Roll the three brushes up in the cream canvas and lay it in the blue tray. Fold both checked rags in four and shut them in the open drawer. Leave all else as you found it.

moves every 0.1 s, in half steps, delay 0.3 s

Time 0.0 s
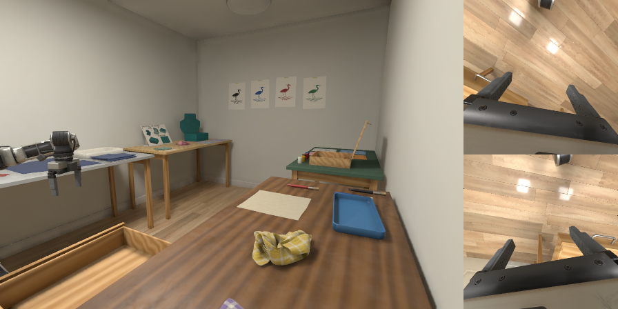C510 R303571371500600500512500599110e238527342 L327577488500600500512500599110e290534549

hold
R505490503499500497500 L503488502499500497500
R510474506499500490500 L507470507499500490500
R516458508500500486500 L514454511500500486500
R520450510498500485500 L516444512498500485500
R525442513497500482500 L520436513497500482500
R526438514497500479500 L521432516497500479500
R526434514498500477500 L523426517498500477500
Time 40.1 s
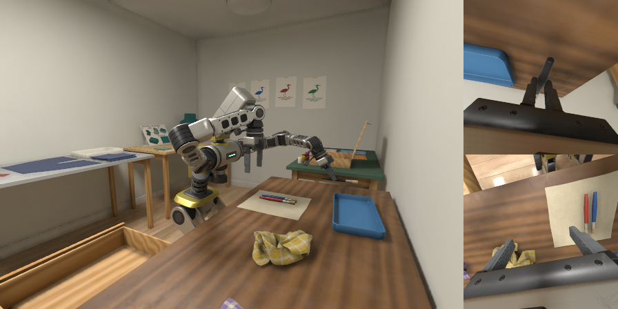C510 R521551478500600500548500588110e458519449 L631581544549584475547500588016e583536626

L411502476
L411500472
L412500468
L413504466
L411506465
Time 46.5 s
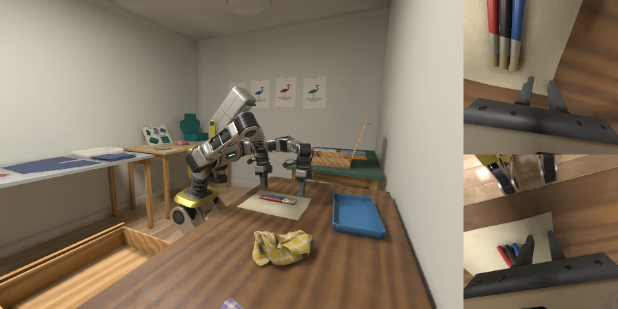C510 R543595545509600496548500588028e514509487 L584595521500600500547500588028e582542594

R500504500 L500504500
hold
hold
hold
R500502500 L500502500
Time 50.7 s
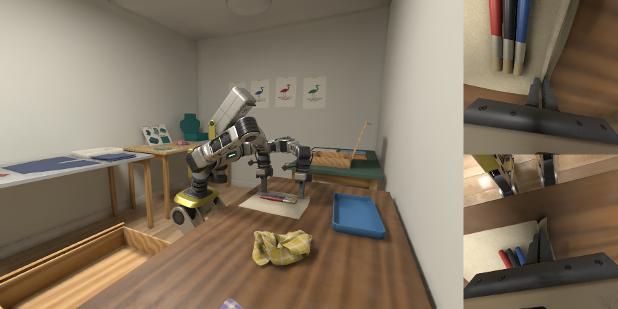C510 R542596544504600501548497588002e515512483 L583596520501600502548498588007e582542592

R492482486510500495500 L492482486508500495500
R490484482510500495500 L492484483509500496500
R490488479510500495500 L490488479509500496500
R489492476510500495500 L486492477509500494500
R488494478510500495500 L488494478509500494500
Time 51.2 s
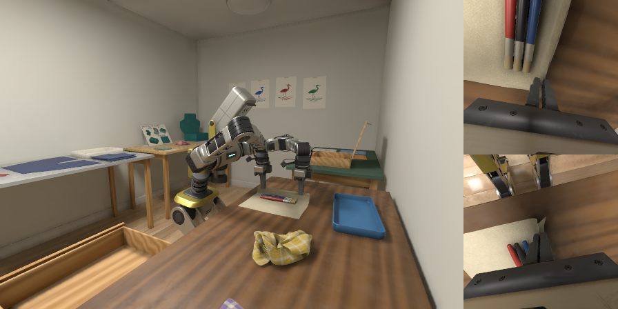C510 R540591541509599510547487587002e508512475 L582591517504600509548490587007e579539585

R486498477510498495500e463510462 L489498476508500495500
R487502475510498495500e460512463 L489502476508500495500
R489504476510500495500 L489506476508500495500
R490508479510500495500 L488508478508500495500
R490510479508500495500 L488508481507500497500
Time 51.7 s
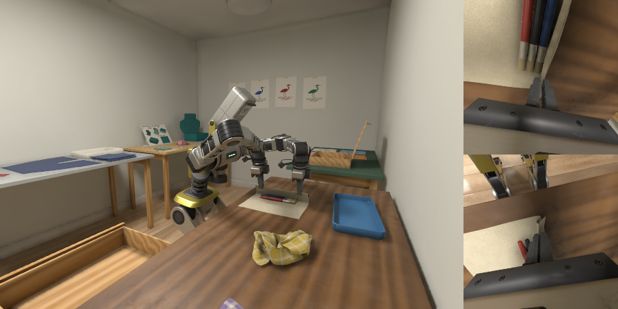C510 R537589534514597520545476586002e498514463 L578589511509598517547481586007e573537575

R490508479507500497500 L490508479505500496500
R492508483507500497500 L490510482505500496500
R491510485507500497500 L491510485504500498500
R491510487505500496500 L494508487503500499500
R495508490504500498500 L495506490503500499500
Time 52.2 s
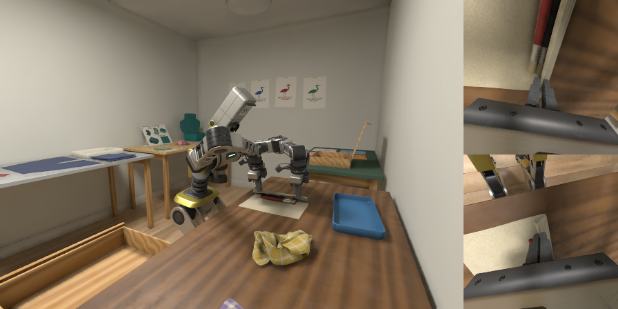C510 R534591528518594528544467583002e488520454 L575591505513596523546473585007e565538565

R497504493503500499500 L495504492
L499502497501500498500
hold
hold
R498500496 L498502496497500501500
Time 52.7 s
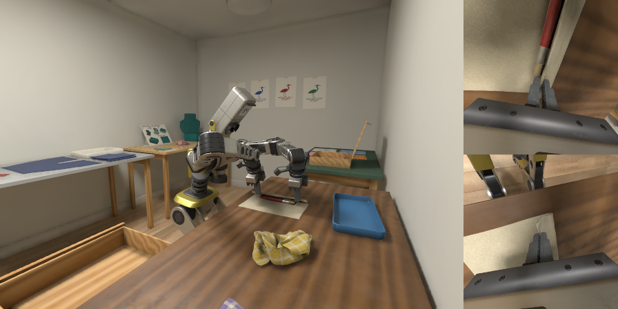C510 R532593526520593532543462582002e482524450 L573593502514596526546471584007e561540560

R495500490 L496502491
R494502487 L495502490497500501500
R495502490 L495500490
L497500493499500502500
R498500499
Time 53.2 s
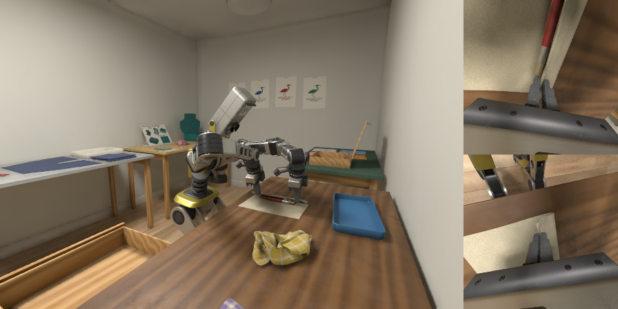C510 R531593524521593532543462582002e480524450 L573593501514596525545471584007e560541559

hold
hold
R500500500501500498520 L500500500500500500515
hold
hold
hold
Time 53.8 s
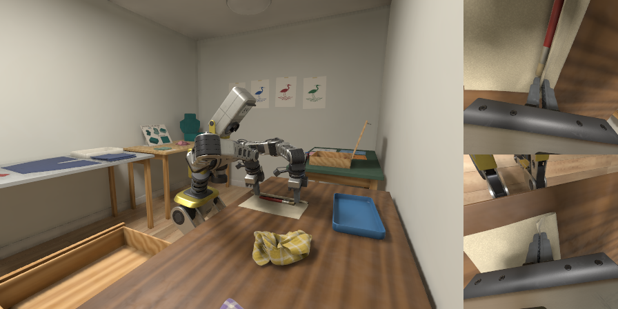C510 R531593523521593532543462582002e479525449 L572593500513596524546472585007e559541558

hold
hold
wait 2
R498490496499500502500 L499490497497500501500
R497478493495500504500 L496478495
R495470492492500505500e496474510 L496470495494500501500e501478506
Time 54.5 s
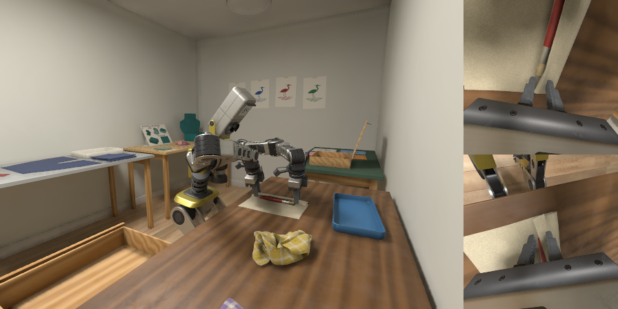C510 R531593523521592532543462582022e478525449 L572593500513596524546472585022e559541558

R497468493491500504500 L498468496491500504500e509476513
R499468494485500502500 L500466500489500507500e517478522
R498468496480500502500 L502468501485500509500
R498470499481502500500 L502470504485500509500
R500476500486502500500 L503476507489500507500
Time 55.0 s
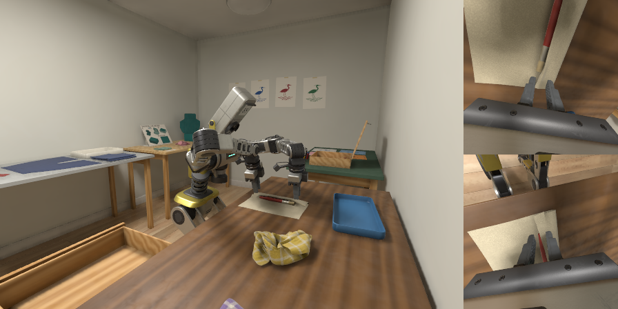C510 R530587522519594527544467584022e477521450 L572587499512597520546477586022e560537560

R500486500492500502500 L502486504493500503500
hold
hold
hold
R497506505493502503540 L506504499492500505540
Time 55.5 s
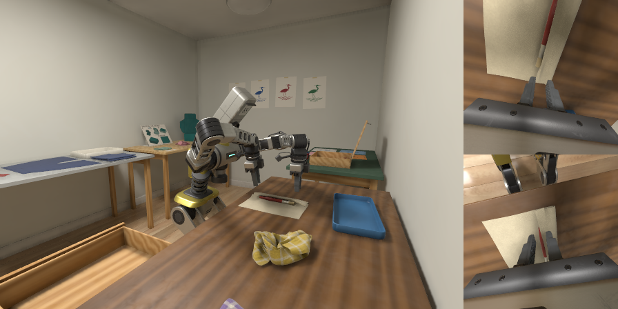C510 R530580521518598513545480587022e480513455 L572580500505599509547490588022e566533567

R494510510487502509540 L512508496486500508540
R493512515483502513527 L518510497482500510524
R491516514479502515500 L517514496478500512500
R490520512476502516500 L514518497475500513500
R491522511476502516500e552476557 L512522496475500513500
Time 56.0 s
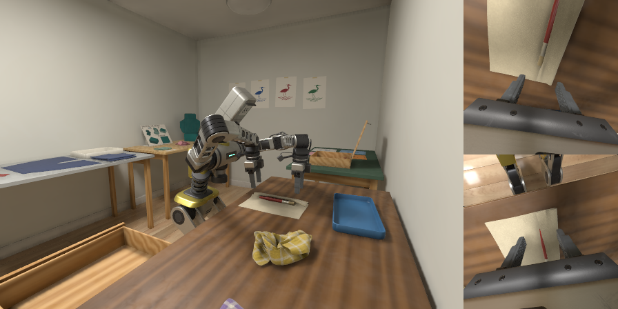C510 R529581523513599506546488588062e484510458 L574581499501600502547498588064e568535569

R492524505478502517500e548482554 L509522494474500514500
R493526500479502515500 L504524493475500513500
R496528500484502511500 L500526496482500510500
R498528499490502505500 L499528497490500505500
R499528497493500503500 L498528499493500503500
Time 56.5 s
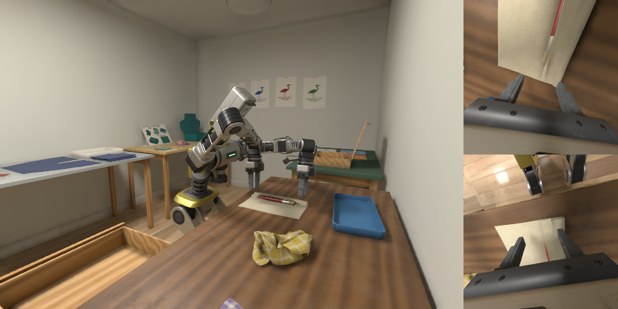C510 R526587525498599484548515587066e499504473 L577587498488597478546525585066e577542580

R499524497496500502500 L498524499493500503500
R498514499 L500516500
R500504500
L500500500
hold
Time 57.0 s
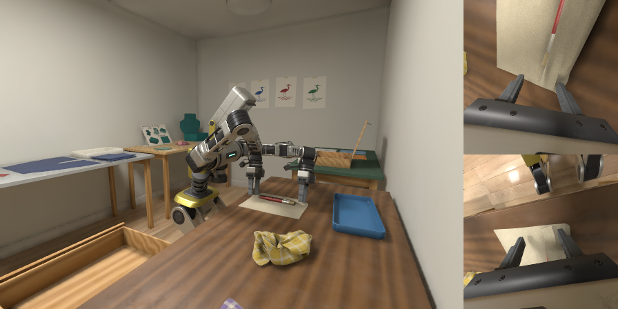C510 R526595525493597476548524584066e507506479 L577594497484594469545535582066e580549586

R500500500
R498500496496500502500 L498500496
R495498490493498503500 L495500492
R492496486493498503500 L495498490502500501500
R492494486495500504500 L494496487
R492492486 L492492486
R492490486 L494490487
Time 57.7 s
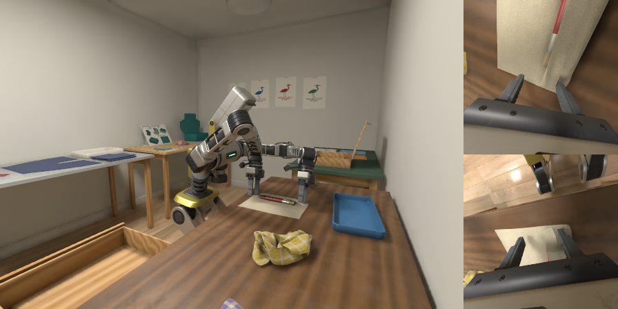C510 R525595524492596474547527584066e507506480 L577594497484594469545535582066e580550585

R493488489 L493488489
R495488492 L494486491
R497488493 L497488493
R498490496 L497490493
R499494497 L498494496
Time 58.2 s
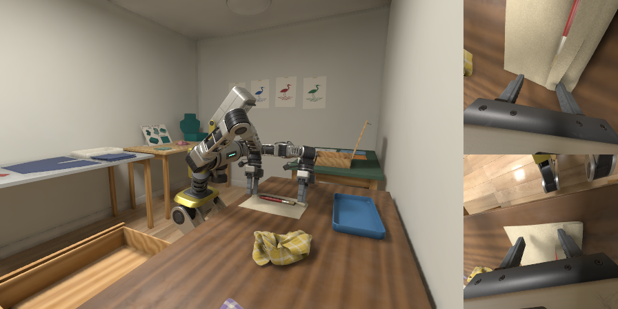C510 R523592520490595472546529584066e504505477 L575592493483594470545534583066e578548581

hold
R500500500
hold
hold
hold
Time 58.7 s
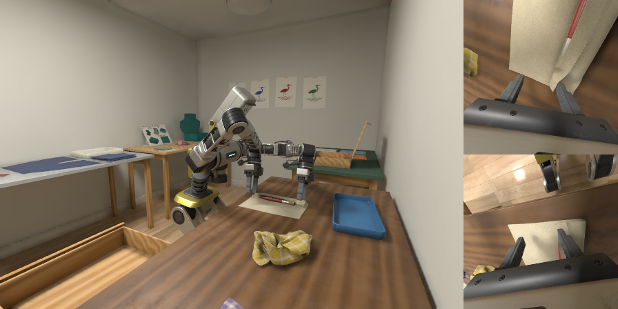C510 R523590519490595472546529584066e502504476 L574589492483594470545534583066e577547580

R499486497505500496540e479490492 L493502496500506500500
R497470493509500494540 L489502491500512500500
R492466486514500492540 L486502489500514500500e491494487
R492468479515500491515 L486502489500514500500
R489468469517500492500 L489502491501512498500
R484468459517498492500 L490502494498510499500
R480470449518498490500 L492504495498508499500
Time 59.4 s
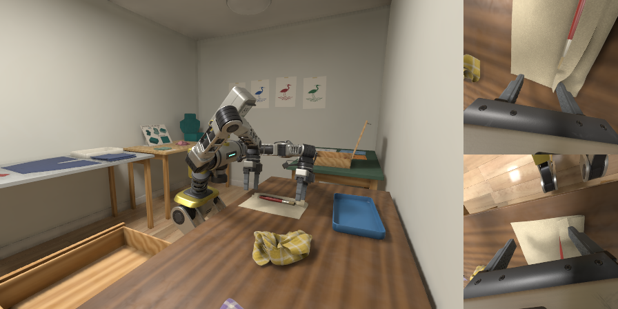C510 R522585517494597478547522585106e494503471 L572590490481594471550534579066e576547578

R480472445518500490500e397546439 L493506496500508500500
R482474446520500491500e399554450 L493506496502510501500
R486474448518498490500e406560462 L492504497500510500500
R492474450519498488500e418564472 L492504497500508500500
R497476453521500490500e431558482 L491504499500508500500
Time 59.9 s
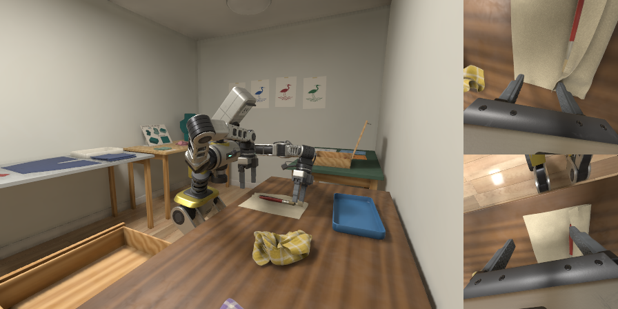C510 R518576506504600495548502588110e469512453 L569591489479594473558534574066e574547575

R502478456517500492500 L491504499500508500500
R504480460515500491500 L493504500500508500500
R506482464514500492500 L496504500500508500500
R507486471513500494500 L496502500500506500500
R505494484
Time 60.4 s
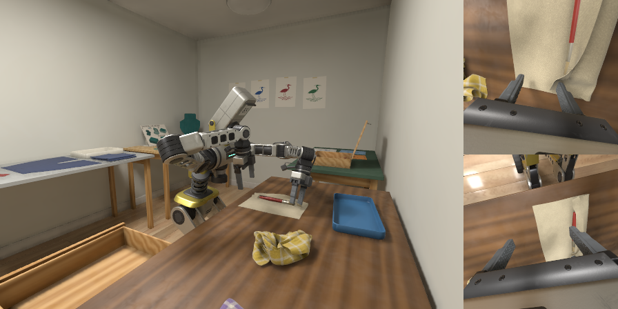C510 R515569492514598514546481587110e448528446 L567592488477594475564534569066e573548573

R500498496
R500500500
hold
L501500503
L500494507
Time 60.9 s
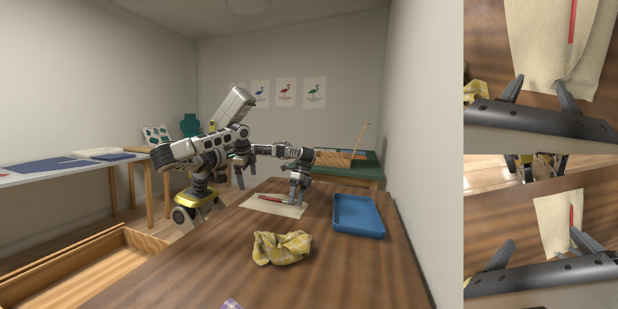C510 R516566486518596523545471585110e443534446 L566593488476594476567534566066e573548573

L499488513
L496488514
L493490515500502500500
L487494513
L481498514500504500500
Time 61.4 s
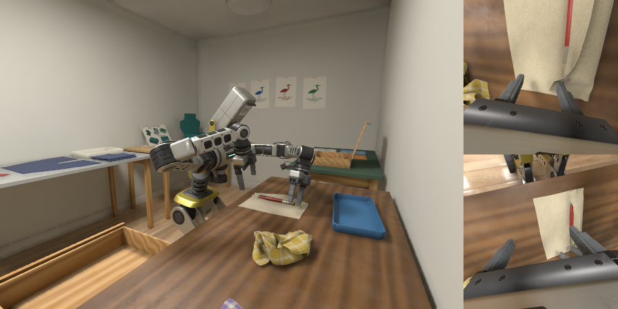C510 R516566486518596523545471585110e443534446 L566591490476594476567534566066e574548574

L477500514
L474500514502504501500
L471500515502504501500
L470500517500504500500
L471500515
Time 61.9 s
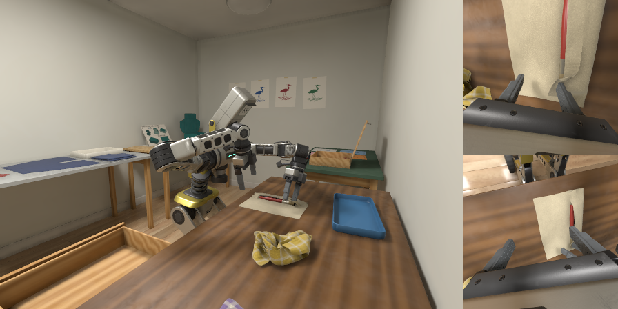C510 R516566486518596523545471585110e443534446 L561590494475594477569534564066e576548578

L471500515500502500500
L473500513
L474500514
L475500513e504492509
L475500513
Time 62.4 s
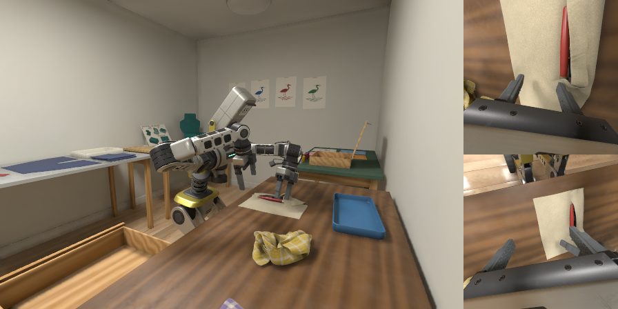C510 R516566486518596523545471585110e443534446 L553590498475594477571534562066e578548581

L478500512
L481498512
L482500510
L486500508
L492500505
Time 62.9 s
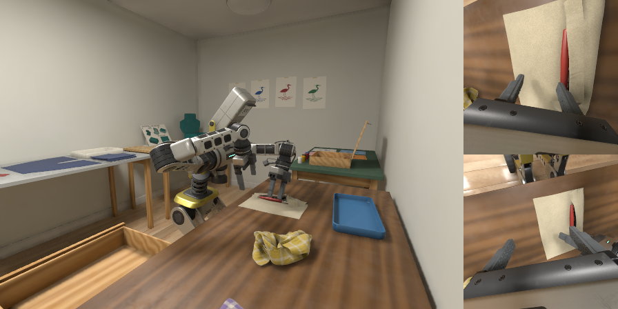C510 R516566486518596523545471585110e443534446 L547590502475594477571534562066e579547583

L497500501
hold
hold
L503486502502506497511
L506472506506514494500
L509468508507518493500
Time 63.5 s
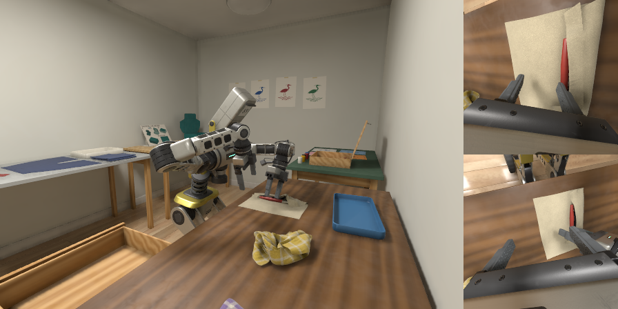C510 R516566486518596523545471585110e443534446 L544590503475594478571534562066e579547584

L509472508508518491500
L508482510505522492500
L508494510503526492500
L511500512501526491500
L509500513501528491500
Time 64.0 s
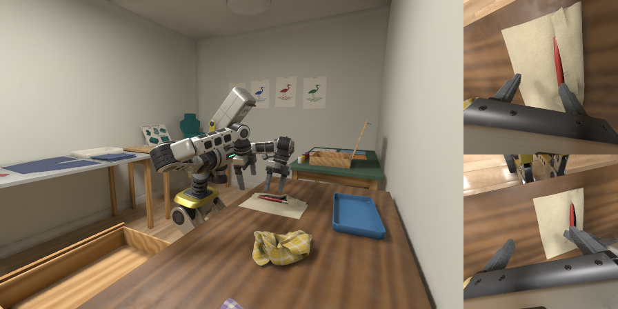C510 R516566486518596523545471585110e443534446 L546583505478597486581526553077e577542582

L509500513500530493500
L510500514500532493500
L510502514500532493500
L510502514501532491500e501490503
L512502515501532491500
